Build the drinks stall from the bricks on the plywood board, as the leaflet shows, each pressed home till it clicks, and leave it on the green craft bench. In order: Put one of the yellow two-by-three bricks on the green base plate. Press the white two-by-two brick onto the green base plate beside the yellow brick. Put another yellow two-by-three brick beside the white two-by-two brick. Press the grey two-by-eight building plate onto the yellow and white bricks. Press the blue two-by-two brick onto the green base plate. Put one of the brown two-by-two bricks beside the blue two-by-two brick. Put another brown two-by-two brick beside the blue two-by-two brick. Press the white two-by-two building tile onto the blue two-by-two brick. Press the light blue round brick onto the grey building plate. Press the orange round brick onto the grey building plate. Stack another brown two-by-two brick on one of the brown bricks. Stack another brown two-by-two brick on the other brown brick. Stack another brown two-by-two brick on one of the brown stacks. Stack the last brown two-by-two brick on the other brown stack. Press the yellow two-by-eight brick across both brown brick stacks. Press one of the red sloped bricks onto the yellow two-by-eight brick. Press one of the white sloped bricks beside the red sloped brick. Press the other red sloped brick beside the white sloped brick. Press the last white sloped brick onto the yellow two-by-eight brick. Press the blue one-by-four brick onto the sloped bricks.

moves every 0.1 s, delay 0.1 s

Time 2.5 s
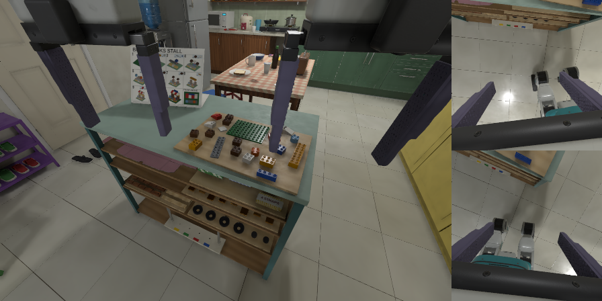C540 R535540298500600500598500482128e596486257 L458541316500600500598500482128e397487275 E511540

hold
R500497500 L500497500
R500491500e500491500 L500491500e500491500
R500483500e500482500 L500483500e500482500
R500477500e500478500 L500477500e500478500
R500475500e499478500 L500475500e501478500
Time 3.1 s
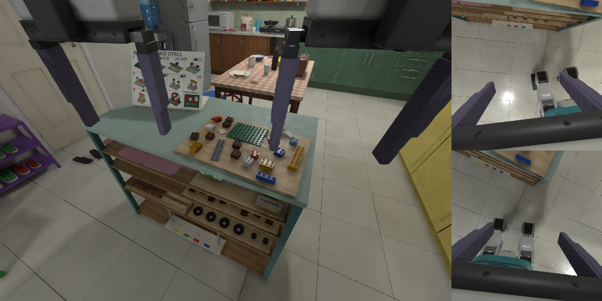C540 R535539298500600500598500482128e596487257 L458541316500600500598500482128e397488275 E511540

R500476500e499478500 L500476500e501478500
R500478500e500479500 L500478500e500479500
R500481500e500480500 L500481500e500480500
R500487500e501482501 L500487500e499482500
Re501490501 Le499490500
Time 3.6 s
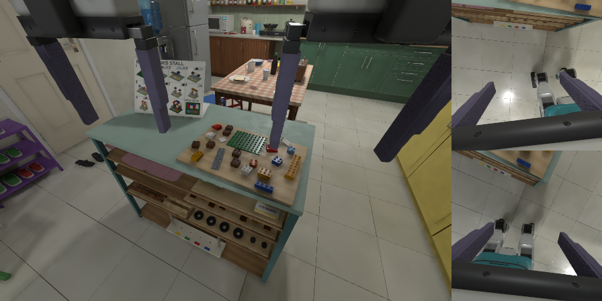C540 R535539298500600500598500482128e596486257 L458540316500600500598500482128e397488275 E511540

hold
L500500500
hold
hold
E503501
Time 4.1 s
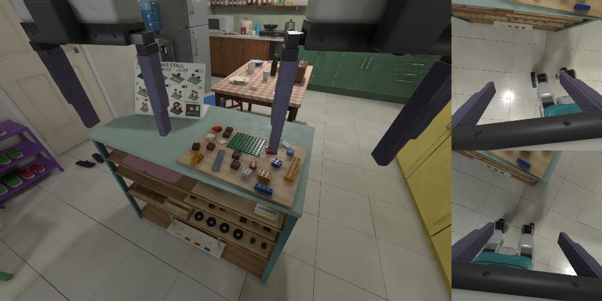C540 R535540298500600500598500482128e596486257 L458541316500600500598500482128e397487275 E511540

E522504
E552509
E582514
E599517
E595517
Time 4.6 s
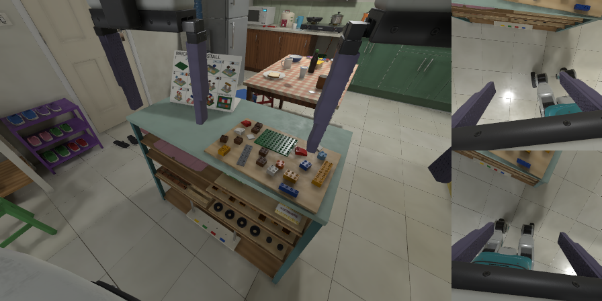C542 R549539289500600500591500459128e600485235 L479540324500600500591500460128e410486298 E524542

E569513
hold
hold
hold
hold
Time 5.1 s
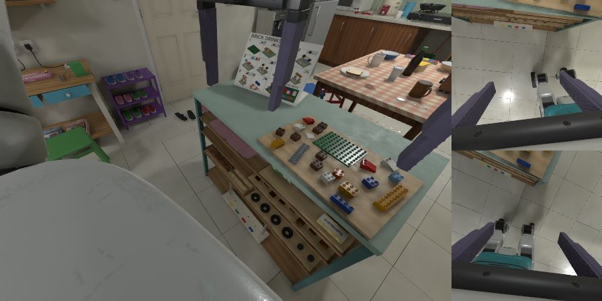C546 R564538273500600500576500435128e597484206 L507539327500600500576500435128e433485322 E541545

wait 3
B503500496
B511500485
B522499470
R503501501 L503501502 B533499455
B542498444
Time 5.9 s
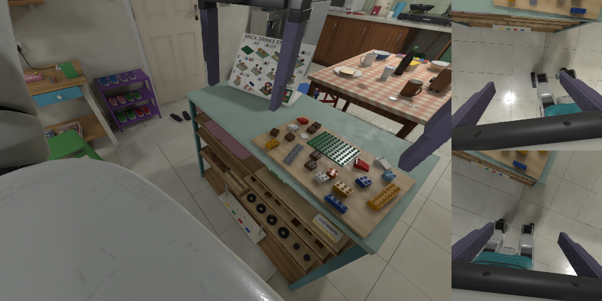C545 R565538273500600500575500434128e598484206 L507539327500600500575500434128e434485323 E541545

B547497435
L502500500 B550497431
R501500499 B551497429
B550497431
B546497437
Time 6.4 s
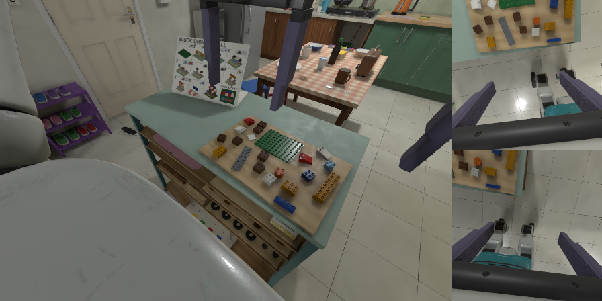C546 R565538272500600500575500434128e597484206 L508539327500600500575500434128e434485322 E541545

B540498446
B531498457
L498500499 B521499470
R498499499 B510500486
R497499500 L497499499
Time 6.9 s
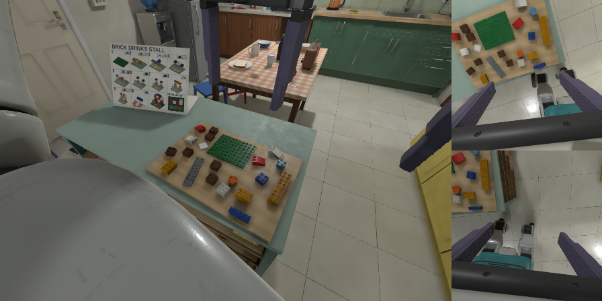C546 R565538272500600500575500434128e597484205 L508539327499600500575500434128e434485322 E541545

R497499500
hold
hold
hold
hold
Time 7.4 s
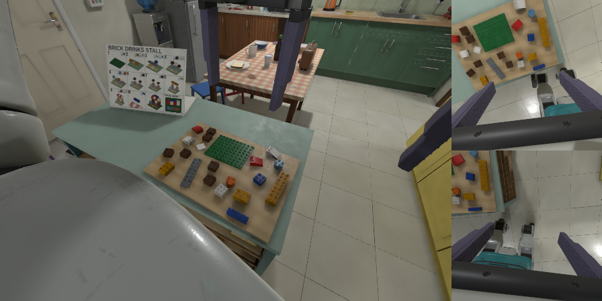C546 R564538273500600500575500434128e597484206 L507539327500600500575500434128e433485322 E541545

hold
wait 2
L501501501500501499500
L503502502500502498500
L507504503501504497500
L510506504502506496500
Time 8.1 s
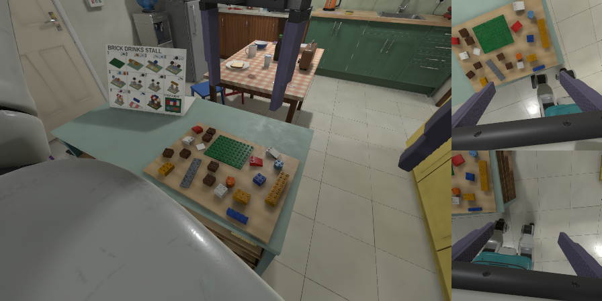C546 R564538273500600500575500434128e597484206 L508540327502600500574499433128e433486323 E541545

L513507506502508494500
L517508507502510492500
L520509509503511491500e497507505
L522510509505513490500e497507505
L525509510506515488500e496510506
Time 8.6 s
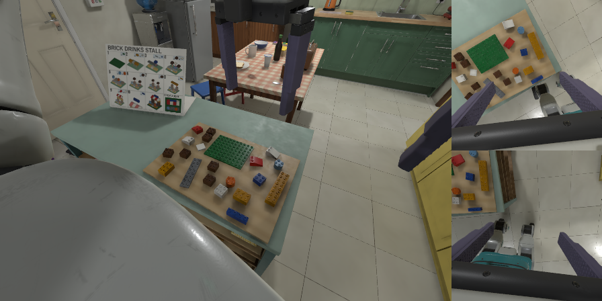C546 R564538273500600500575500434128e597484206 L516544330514599503562494422128e433489325 E541545

L528509510507517487500e495512507
L530508510508519486500e495514508
L532505509510521484500e494516509
L534502508513522483500e492517509
L535500507515523482500e492517508
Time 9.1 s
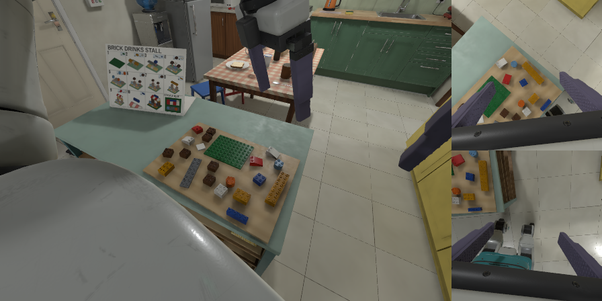C546 R564538273500600500575500434128e597484206 L532548336539592508531495405128e430495330 E541545

L535496505517524481500
L534491504520524480500
L532485502523524478500
L529478501527524477500
L525471500531523475500
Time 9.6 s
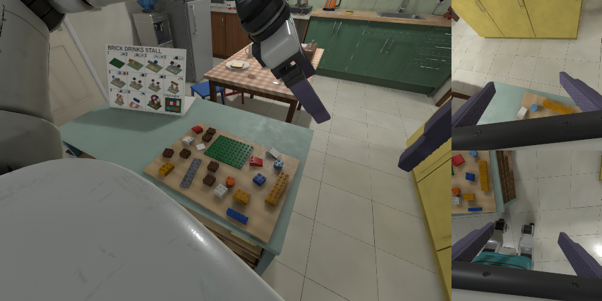C546 R564538273500600500575500434128e597484206 L550545338573568510489526404128e426506334 E541545

L519466500534520476500
L512464500534515478500
L505465500532511481500
L501467501529508484500
L498470502527505486500
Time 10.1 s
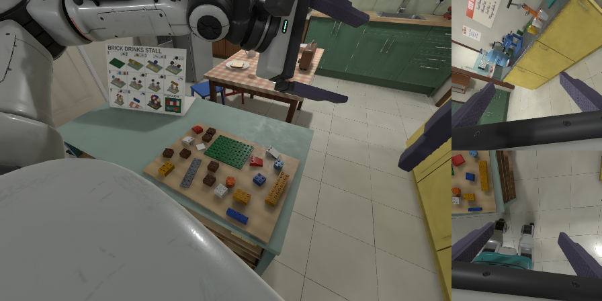C546 R564538273500600500575500434128e597484206 L559527339596526511484582445128e420516335 E541545

L496473503526503488500
L494474503525502490500e492506497
L494475501524501491500e493503497
L493477498524501492500e493507498
L493481495524502493500e494507498
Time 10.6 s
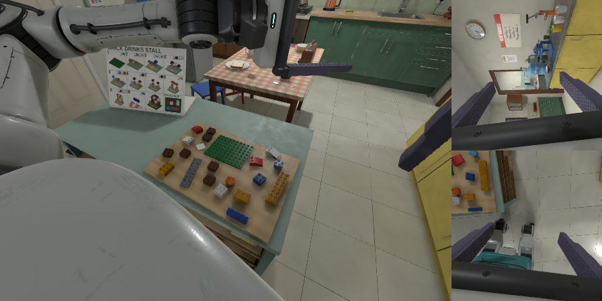C546 R564538273500600500575500434128e597484206 L557512339599500511501600491128e415520334 E541545

L494485491524503494500e494505498
L495490485525505496500
L497497478526507498500
L500507470526510500500
L502518463526514503500e504504503
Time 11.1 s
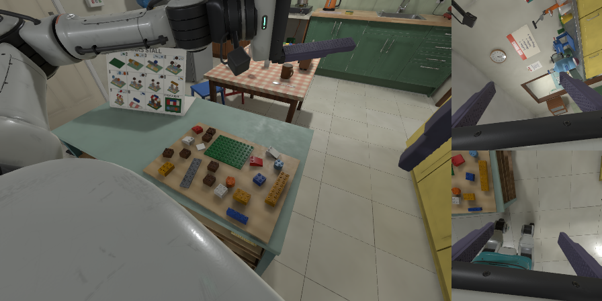C546 R564538273500600500575500434128e597484206 L554506332599488499511592537128e413523333 E541545

L502532457527517507500e506502504
L501547454527519511500e509503506
L497561453528522514500e513501507
L491572457528523517500e516502508
L484578465527523519500e517502508
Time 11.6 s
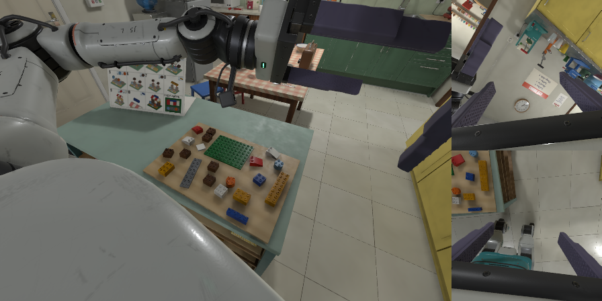C546 R564538273500600500575500434128e597484206 L554526309593512466519565573128e417525335 E541545

L478578475525522521500e518503509
L473575485524520521500e519504508
L470570494523518520500e518504507
L468564503522516520500e518506507
L469556511521514519500e518507507
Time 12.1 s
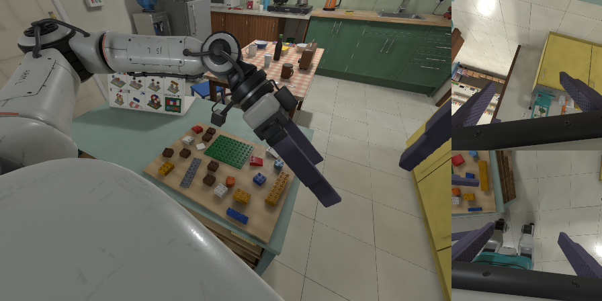C546 R564538273500600500575500434128e597484206 L542567297562562452533536587128e426527340 E541545

L470550516519512518500e517508506
L471542519518511517500e515506505
L473535522518510515500e514505504
L476529523517508514500e513507504
L479523523515506512500e511507503
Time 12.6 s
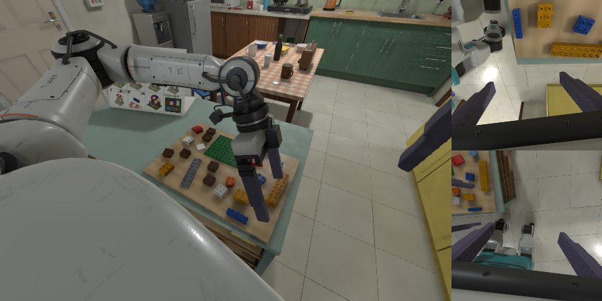C546 R564538273500600500575500434128e597484206 L526593306528591469545516588128e434531342 E541545

L481518522513505511500e512504502
L484514521512504510500e511504502
L487511518511504508500e509506502
L489508516509503507500e507506502
L491506513507502506500e506503501
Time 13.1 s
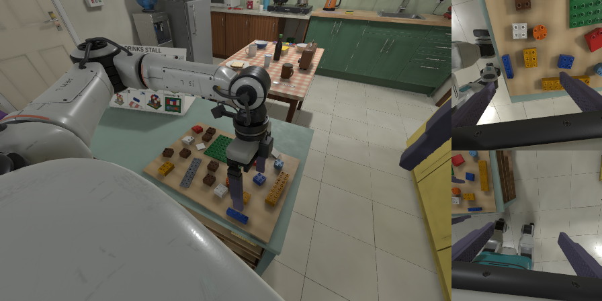C546 R564538273500600500575500434128e597484206 L516602318507599491551504586128e439535344 E541545

L494504510505501504500e504502501
L496502507504501503500e502502501
L497501504
hold
hold
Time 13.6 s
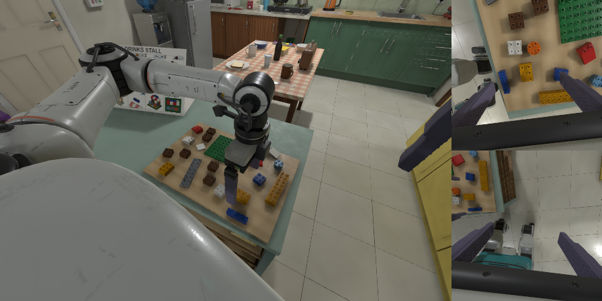C546 R564538273500600500575500434128e597484206 L513605322500600500553500585128e441536344 E541545

hold
L500500500500500500460
L500500500500500500460
L500500500500500500460
L500500500500500500460
L500500500500500500460
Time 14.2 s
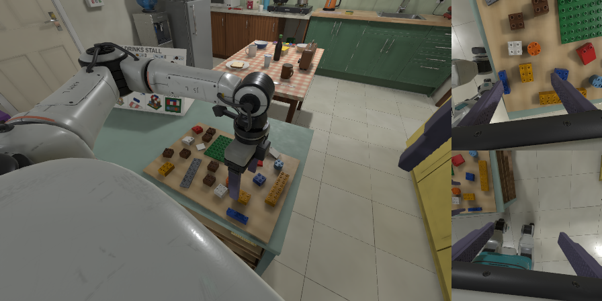C546 R564538273500600500575500434128e597484206 L513605323500600500553500585088e441536344 E541545

L500500500500500500460
L500500500500500500460
L500500500500500500471
hold
hold
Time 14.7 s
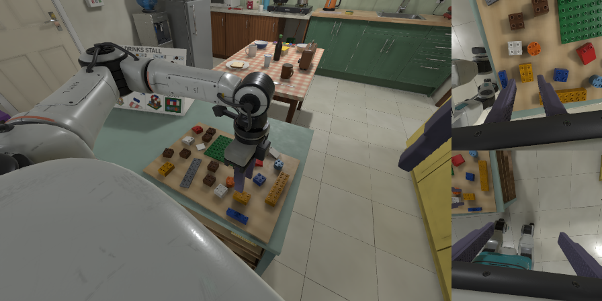C546 R564538273500600500575500434128e597484206 L513605323500600500553500585043e441536344 E541545

L500503500
L500508499
L500516499
L500526500
L500527500
L500520500
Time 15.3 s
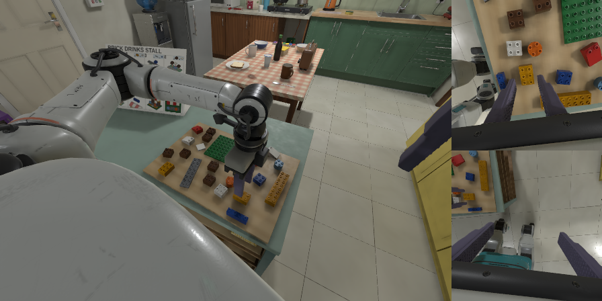C546 R564538273500600500575500434128e597484206 L513612322500600500553500585043e441539344 E541545

L500511500
L500505500
L500501500
hold
hold
L500503500
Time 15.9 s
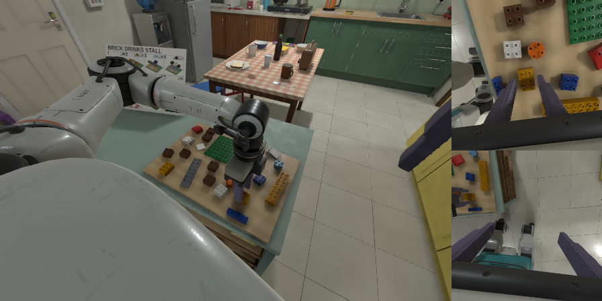C546 R564538273500600500575500434128e597484206 L513618322500600500553500585043e441542344 E541545

L500507500
L500510500
L500511500
L500509500
L500506500
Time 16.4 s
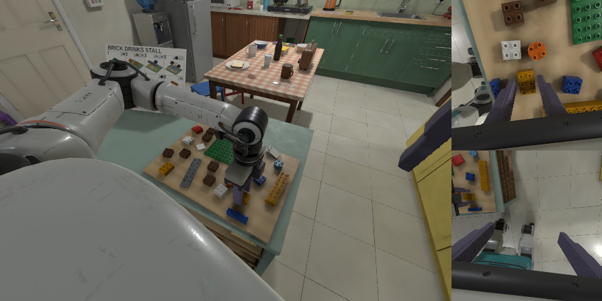C546 R564538273500600500575500434128e597484206 L513622322500600500553500585043e441544344 E541545

hold
hold
hold
L500500500500500500477
hold
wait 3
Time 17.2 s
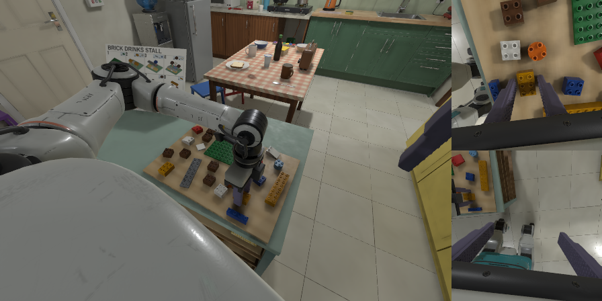C546 R564538273500600500575500434128e597484206 L513623322500600500553500585031e442544344 E541545

hold
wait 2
L500498500
L500493500
L500487500
L499481501
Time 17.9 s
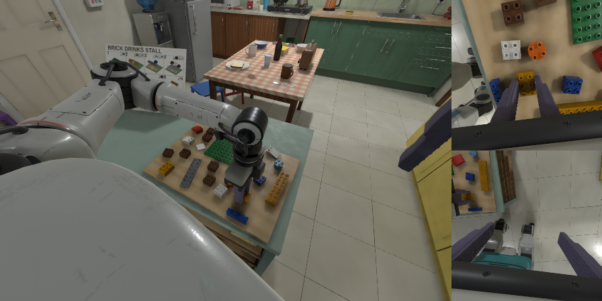C546 R564538273500600500575500434128e597484206 L513621322500600500553500585031e441544344 E541545

L497482507
L493489516
L488496528500499500500
L484499538500498500500
L481500544e478494495
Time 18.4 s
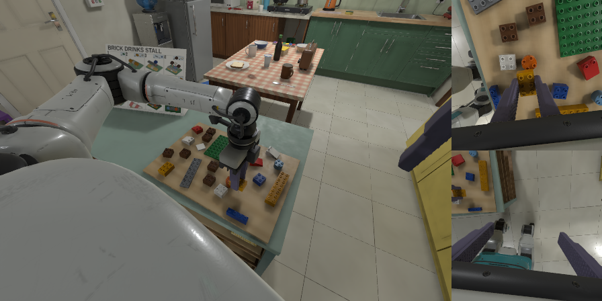C546 R564538273500600500575500434128e597484206 L509615331500600500552500585031e436541343 E541545

L479500547501498500500
L479500548
L479501548501499500500
L480504547500498501500
L481506544
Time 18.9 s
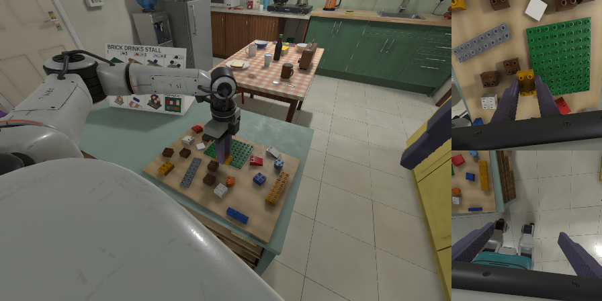C546 R564537273500600500575500434128e597484206 L497614357500600500550500587031e425539340 E541545

L484507537501499500500
L488507526
L493506515
L497504506
L500502502
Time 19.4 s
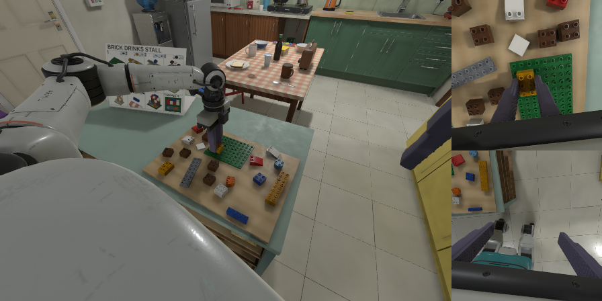C546 R564537273500600500575500434128e597484206 L491618372500600500549500587031e424540339 E541545

hold
hold
hold
L500503499
L501506499
L501505500
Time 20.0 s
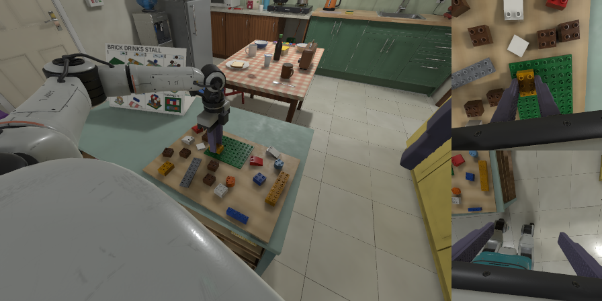C546 R564537273500600500575500434128e597484206 L491619372500600500549500587031e424540339 E541545

hold
L500501501
L499501500
L499504500
L500507500
L500510500
L500512500
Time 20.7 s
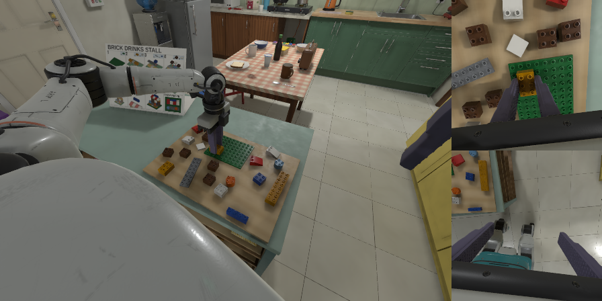C546 R564537273500600500575500434128e597484206 L491620372500600500549500587031e424541340 E541545

L500512500
hold
hold
L500506500
L499502500
L500501500
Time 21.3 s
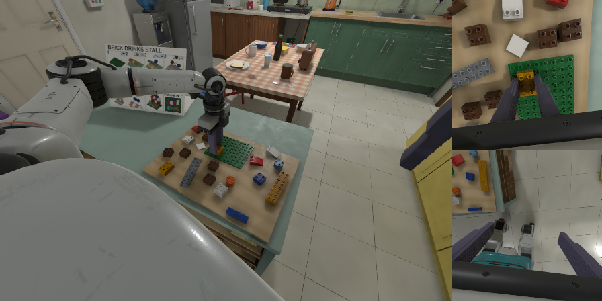C546 R564537273500600500575500434128e597484206 L491621372500600500549500587031e424541340 E541545

hold
hold
hold
L500501499500500500512
hold
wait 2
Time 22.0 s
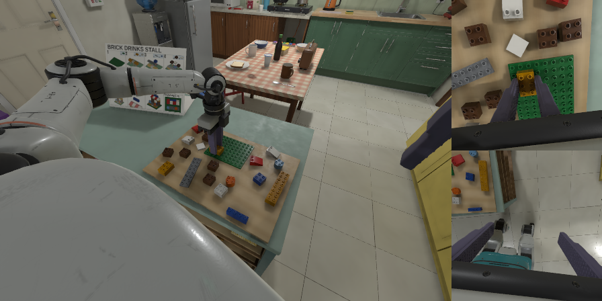C546 R564537273500600500575500434128e597484206 L491621372500600500549500587031e424541340 E541545

hold
hold
L500499501
L500495501
L500491500
L500486500
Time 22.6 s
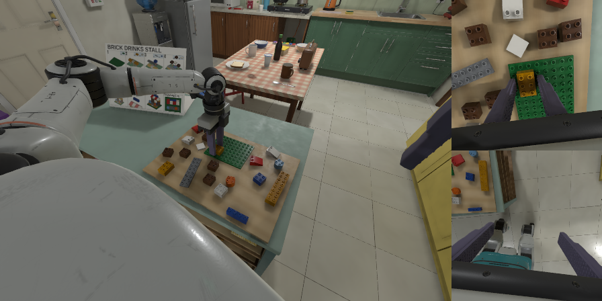C546 R564537273500600500575500434128e597484206 L491620372500600500549500587043e424541340 E541545

L500483499500499500500e499492500
L501487496500496500500
L501494490500491500500
L502499478500480500500
L504500467500469500500
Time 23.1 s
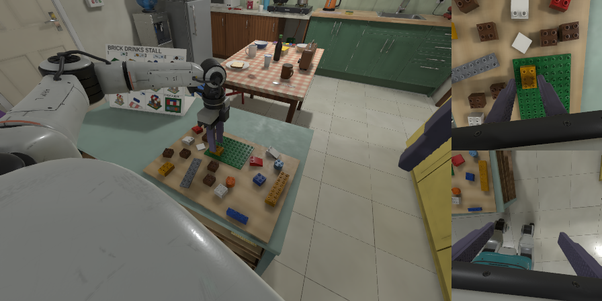C546 R564538273500600500575500434128e597484206 L491615370500600500542500591043e423539339 E541545

L505500459499462500500
L505500454499458500500
L505501452500456500500
L505502452500456500500e500500500
L505503454499457500500e504498502
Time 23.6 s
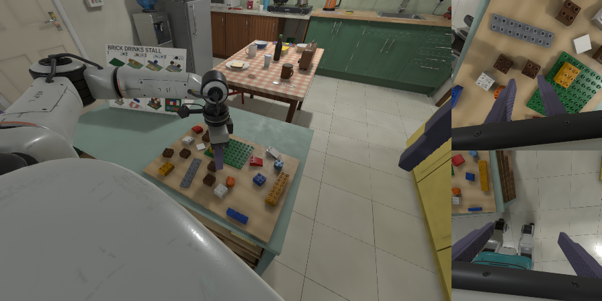C546 R564538273500600500575500434128e597484206 L494615348500600501474499596043e420540338 E541545

L505505458499461500500e507500503
L504505468499470500500e507503503
L503505479499480500500e505504502
L502504489499490500500
hold
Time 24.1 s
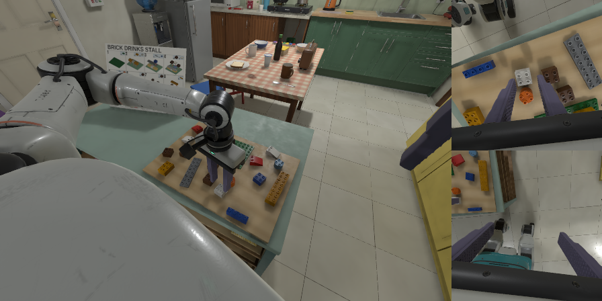C546 R564537273500600500575500434128e597484206 L496617328500600500422499563043e423540339 E541545

hold
hold
L500504500500499500500
L500508500
L500510500
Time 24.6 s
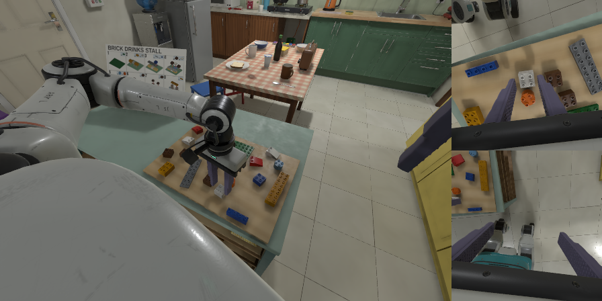C546 R564538273500600500575500434128e597484206 L497618327500600500420500560043e423541339 E541545

L500510501
L500509500
L500507500
L500503500
hold
